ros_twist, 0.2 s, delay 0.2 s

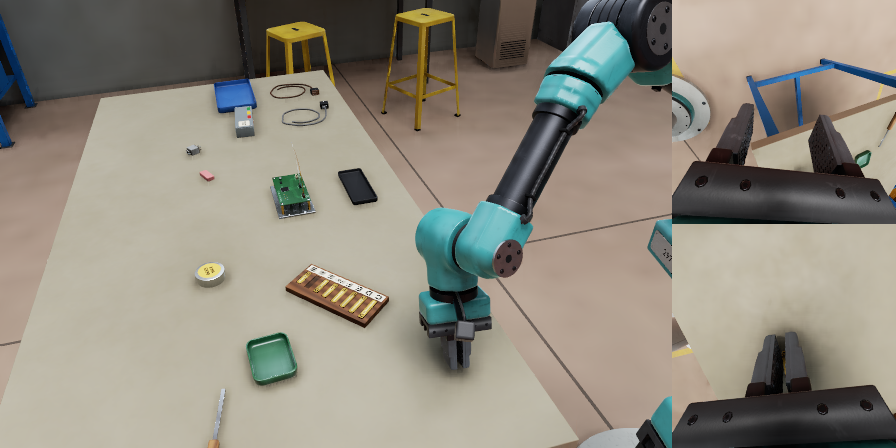R 644 125 25, -5 32 -95, 99 13 -1, 8. L 518 428 154, 32 14 -94, 95 -11 30, 59. Camera 806 685 668, 1 -82 -57, -100 2 -5

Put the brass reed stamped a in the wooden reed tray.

right_twist: {linear: {x: 0.000, y: -0.001, z: 0.021}, angular: {x: 0.00, y: 0.00, z: 0.00}}
right_gripper: {position: 0.000}
left_twist: {linear: {x: 0.000, y: 0.000, z: 0.000}, angular: {x: 0.00, y: 0.00, z: 0.00}}
left_gripper: {position: 0.059}
